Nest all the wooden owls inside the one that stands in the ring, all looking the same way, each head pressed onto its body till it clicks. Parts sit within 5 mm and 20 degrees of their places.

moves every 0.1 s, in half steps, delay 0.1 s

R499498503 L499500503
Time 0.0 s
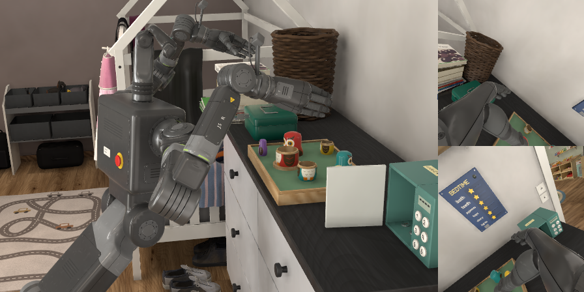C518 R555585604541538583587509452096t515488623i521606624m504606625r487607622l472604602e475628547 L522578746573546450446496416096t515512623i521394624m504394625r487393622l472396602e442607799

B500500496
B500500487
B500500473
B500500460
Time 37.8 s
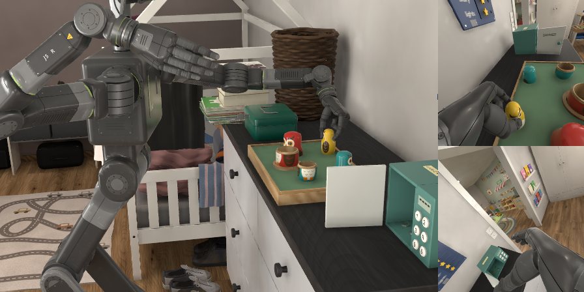C518 R492547546582537543543509410096t515488623i521606624m504606625r487607622l472604602e381577552 L591646712471590468429502571017t519477624i515435625m506455563r489457556l478459551e515604757

L497490497503490503500
L492482488503478501500
L483474474500460500500
L474470462500448500500
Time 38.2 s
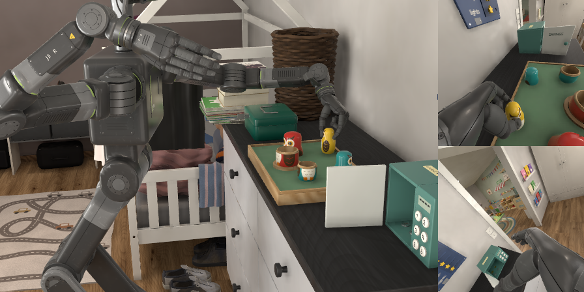C518 R494547546582538543543509410096t515488623i521606624m504606625r487607622l472604602e381577552 L591644710474591467422500562017t517476624i515434625m506455563r489457556l478459551e512605762

L468470452500442500500
L468472445498440501500
L470474443498438501500
L471476440498436501500
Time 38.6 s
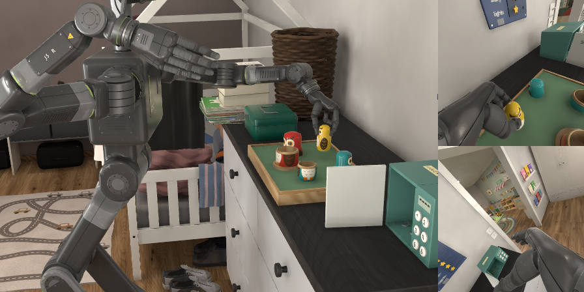C518 R493547547582537543543509410096t515488623i521606624m504606625r487607622l472604602e381577552 L585638700489591460403500525017t517476624i515434625m506455563r489457556l478459551e505604773

L470476438498436501500
L467478435498432501500
L469480435500428500500
L468480433500426500500
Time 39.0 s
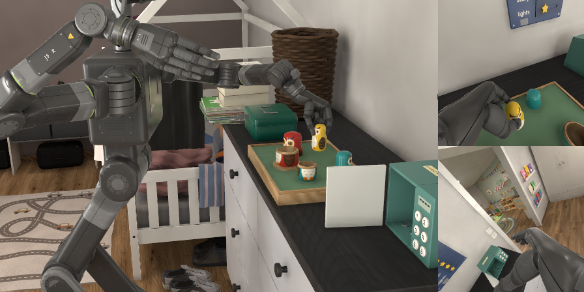C518 R493547546582538543543509410096t515488623i521606624m504606625r487607622l472604602e381577552 L578634687509591459402500478017t517476624i515434625m506455563r489457556l478459551e508604770

L468482433500428500500
L467484429501428502500
L467486429501428502500
L468490431501432502500e531480358
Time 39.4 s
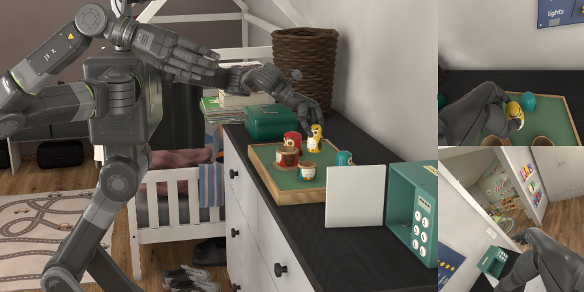C518 R493547546582538543543509410096t515488623i521606624m504606625r487607622l472604602e381577552 L572630672529590468426500433017t517476624i515434625m506455563r489457556l478459551e517606749

L468496433501436504500t504458482e529424376
L470500438501438504500e522384387
L475504452503442501500e507394387
L483510470502456499500e496438415
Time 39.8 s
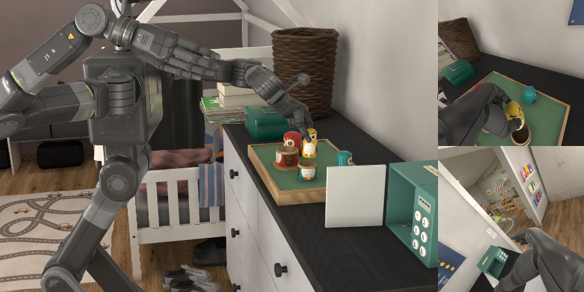C518 R493547546582538543543509410096t515488623i521606624m504606625r487607622l472604602e381577552 L566630659539591484462500407017t518476624i515434625m506455563r489457556l478459551e523593722

L492512484500472500500e494472445
L499510496498486501500e496494476
hold
hold
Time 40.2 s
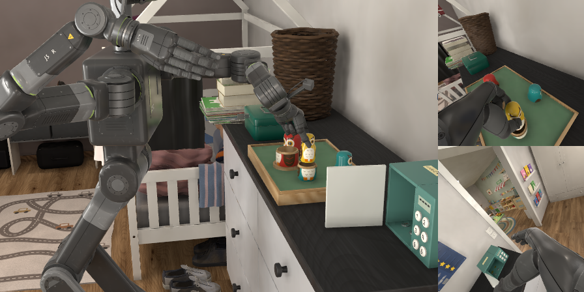C518 R493547546582537543543509410096t515488623i521606624m504606625r487607622l472604602e381577552 L564632656542590492480501402017t518476624i515434625m506455563r489457556l478459551e522585710

hold
hold
hold
hold
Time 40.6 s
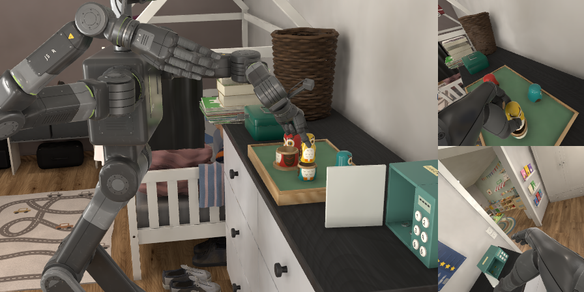C518 R493547546582538543543509410096t515488623i521606624m504606625r487607622l472604602e381577552 L564632656542590492480500402017t518476624i515434625m506455563r489457556l478459551e522585710

hold
L498504501500502500500
L496508499502504499500
L497514499
L500518500
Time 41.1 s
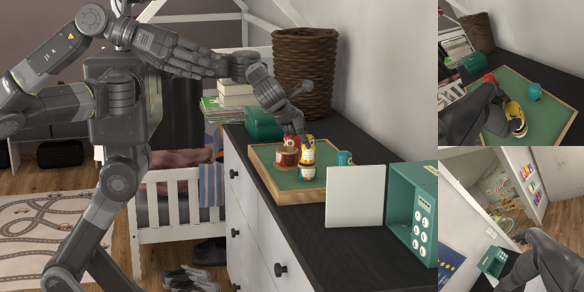C518 R493547546582538543543509410096t515488623i521606624m504606625r487607622l472604602e381577552 L564633656542590491478501402017t518476624i515434625m506455563r489457556l478459551e522586710

L501524504
L501528504
L501528504
L501526502
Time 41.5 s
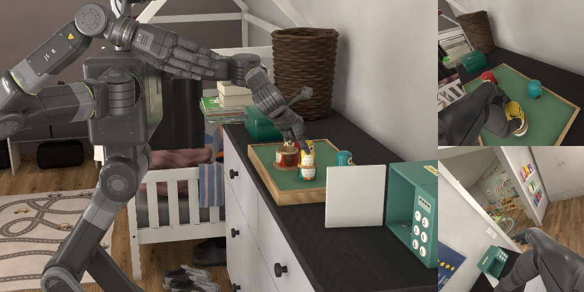C518 R493547546582538543543509410096t515488623i521606624m504606625r487607622l472604602e381577552 L564638656542590492478501402017t518476624i515434625m506455563r489457556l478459551e522588710

L501524502
L501520502
L501516502
L501512502
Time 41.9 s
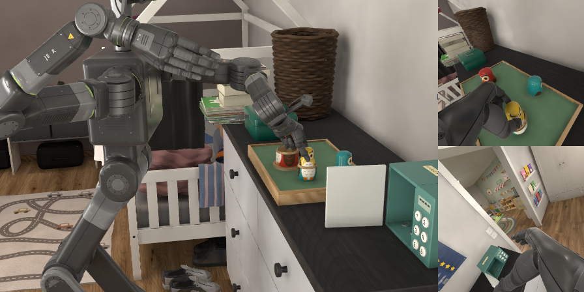C518 R493547546582538543543509410096t515488623i521606624m504606625r487607622l472604602e381577552 L564643655542590492478501402017t518476624i515434625m506455563r489457556l478459551e522592710

L501510502
L501510502
hold
hold
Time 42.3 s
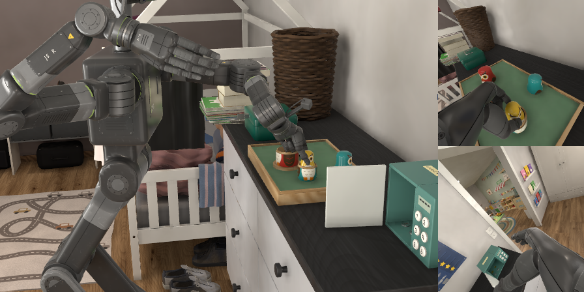C518 R493547546582538543543509410096t515488623i521606624m504606625r487607622l472604602e381577552 L564645655542590492478501402017t519476624i515434625m506455563r489457556l478459551e521593709

hold
hold
hold
hold
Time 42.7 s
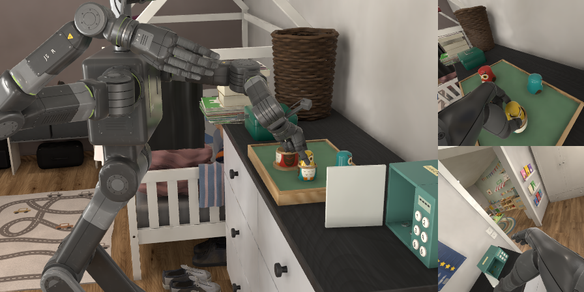C518 R493547546582537543543509410096t515488623i521606624m504606625r487607622l472604602e381577552 L564645655542590492478502402017t519476624i515435625m506455563r489457556l478459551e521593709

hold
hold
hold
hold
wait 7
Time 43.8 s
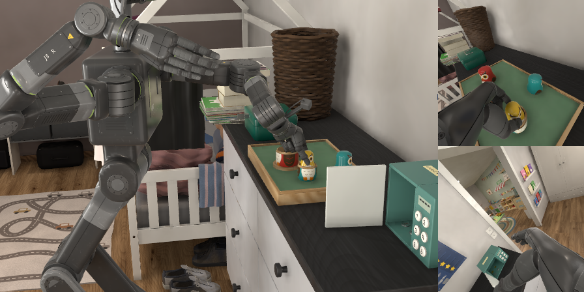C518 R493547546582537543543509410096t515488623i521606624m504606625r487607622l472604602e381577552 L564645655542590492478502402017t519476624i515435625m506455563r489457556l478459551e521593709

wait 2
L501502504t501468488i506532486
L501500504t500488498i502512497
Lt500501500i500499500
L503500501t500501500i500498500
Lt500501499i500498500
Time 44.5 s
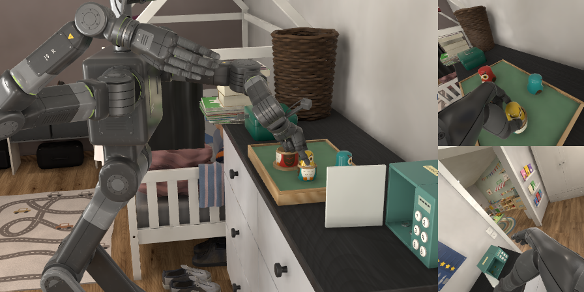C518 R493547546582538543543509410096t515488623i521606624m504606625r487607622l472604602e381577552 L564645656542590492478501402019t519479625i515434625m506455563r489457556l478459551e521593710

L503498503t500501500i500498500
L510486509499496498500t499505500i500495500m500501502r500501501l500501501e501486497
L523474517498490494500t498509500i500488500m500501505r500501502
L552468533497482492500t497512500i500484500m500502507r500502506l500501504
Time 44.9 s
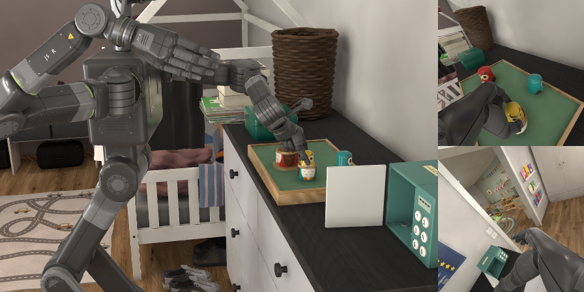C518 R493547546582538543543509410096t515488623i521606624m504606625r487607622l472604602e381577552 L564644656542590492479501402023t519481624i515430625m506455563r490457556l478459551e521592710

L576474548497476491500t497513500i500483500m500501507r500501504l501501503
L589482554499474490500i500489500m500500506r501503504l501501506
L582494548499476490500t499505500r500501505l501500503
L562504533499482492500l500500503
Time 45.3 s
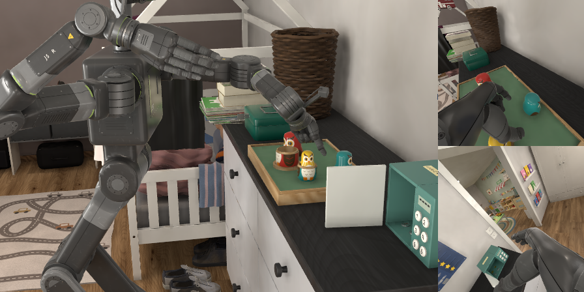C518 R493547546582538543543509410096t515488623i521606624m504606625r487607622l472604602e381577552 L578639664549587498495501400046t516495624i515412625m506457572r490459561l478460555e522590710

L541510522500488494500m500500501l500500502
L518508511
Lr500500501l501500501
L499500503l501500501
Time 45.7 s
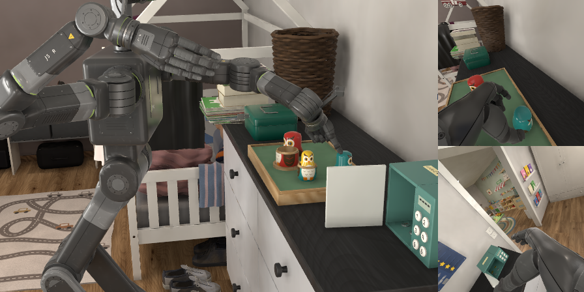C518 R493547546582538543543509410096t515488623i521606624m504606625r487607622l472604602e381577552 L588640669552585502504500400048t515497624i515410625m506456574r490460565l478461559e521591707

hold
hold
L507508502t500495500i500505500
L513518502
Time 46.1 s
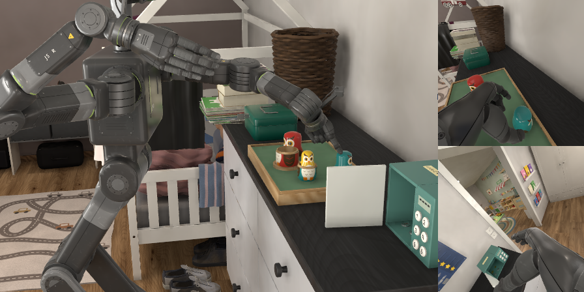C518 R493547546582538543543509410096t515488623i521606624m504606625r487607622l472604602e381577552 L588640669553585502504500400048t515497624i515410625m506456574r490460566l479461559e521591707

L516526503i500505500
L518528502t500496500i500505500
L518526502t500496500i500505500e489522481
L515524501497500499500t500496500i500505500e491524480
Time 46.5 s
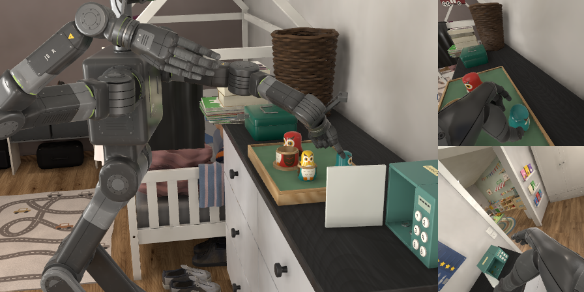C518 R493547546582538543543509410096t515488623i521606624m504606625r487607622l472604602e381577552 L591645670552585502504500400040t515492624i515416625m506456574r490460566l479461559e520594704

L511518502t500496500i500505500
L508512504t500497500i500505500
Lt500496500i500505500
Lt500496500i500505500
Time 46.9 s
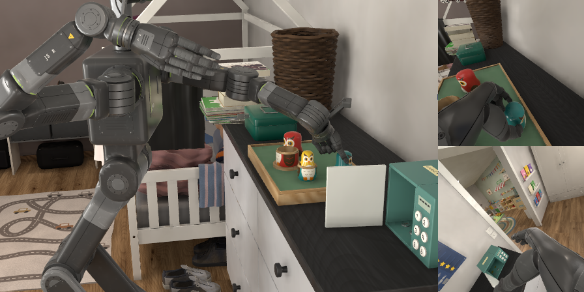C518 R493547546582538543543509410096t515488623i521606624m504606625r487607622l472604602e381577552 L594649670553585502504499400032t515487624i515423625m506456574r490460566l479461559e518597701

L501498502t500496500i500505500
Lt500501500i500501500
Lt501484498i502515497m500500499r500500498l500500499
Lt502468492i504530490m500500497r500500497l500500497
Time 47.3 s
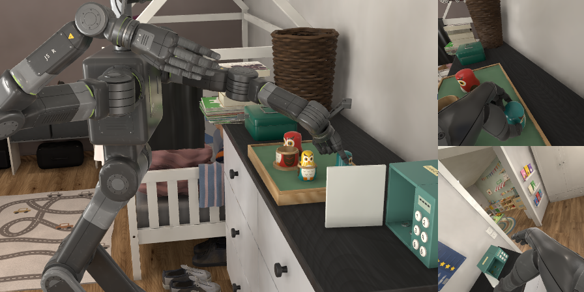C518 R493547546582538543543509410096t515488623i521606624m504606625r487607622l472604602e381577552 L594649670553585502504499400029t515486625i515426626m506457574r490460566l479461559e518597701

Lt504456485i506540483
Lm500500497r500500497
Lt504456484i507541482m500500497r500500497l501499498
L499498503t504457484m500500497l501499498
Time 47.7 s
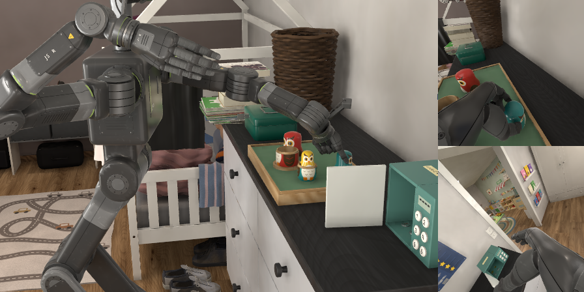C518 R493547546582538543543509410096t515488623i521606624m504606625r487607622l472604602e381577552 L594649670553585502504499400025t515482624i515428625m506456570r490460563l478460556e518597701

Lm500500497r500500497l501499498
Lm500500497r500499497l500500498
hold
Lm500500497r500499497l500500498
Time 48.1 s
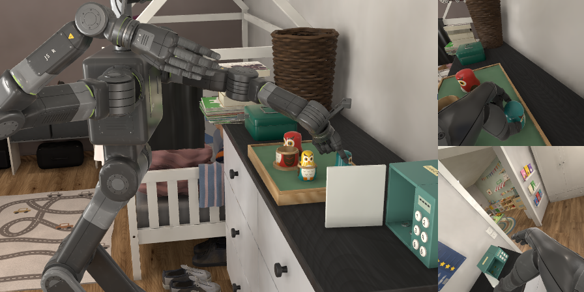C518 R493547546582538543543509410096t515488623i521606624m504606625r487607622l472604602e381577552 L594649670553585502504499400025t515482624i515427625m506456567r490460559l479459554e518597701

hold
L498492501500506500500
L496478501500514500500m500499498r500499499l500499499
L489460499500528500500
L480444496500544500500
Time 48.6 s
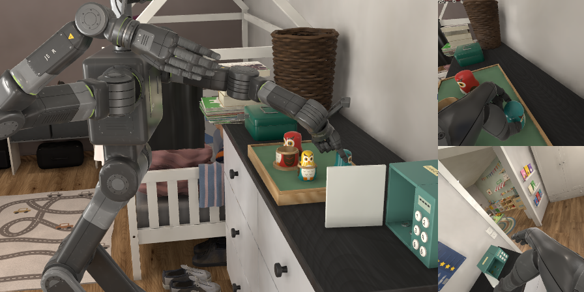C518 R493547546582538543543509410096t515488623i521606624m504606625r487607622l472604602e381577552 L593647669553585499499500400025t515482624i515427625m506456564r490459557l478459552e520596704

L468434492500556500500r500499499
L457428487500562500500e512456595
L449432482500564500500e504454590
L445434477500566500500e498456581
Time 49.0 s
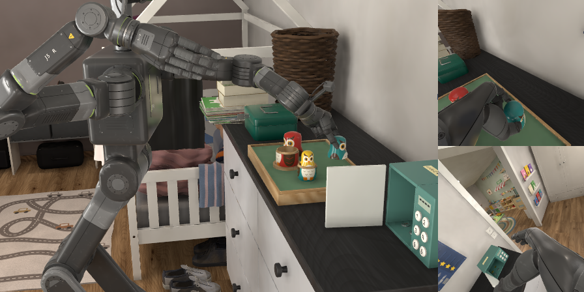C518 R493547547582538543543509410096t515488623i521606624m504606625r487607622l472604602e381577552 L587635667550585481464500407025t515482624i515427625m506455563r490458556l478458551e523589724

L443442475501564502500e495464570
L440448472501566502500e490468569
L438466473498564501500
L445488475498560501500
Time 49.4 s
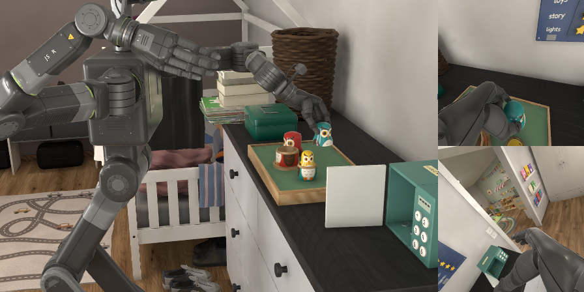C518 R493548546582538543543509410096t515488623i521606624m504606625r487607622l472604602e381577552 L574623661535585461426500433025t515482624i515427625m506455563r490458556l478458551e522582740

L457516481500548500500
L480524490500534500500
L495522498498522501500
L503512501
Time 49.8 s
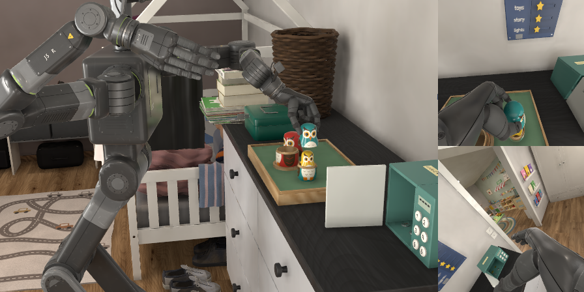C518 R493547546582538543543509410096t515488623i521606624m504606625r487607622l472604602e381577552 L564623656520585451407501463025t515482624i515427625m506455563r490458556l478458551e520583748

hold
hold
L501500502
hold
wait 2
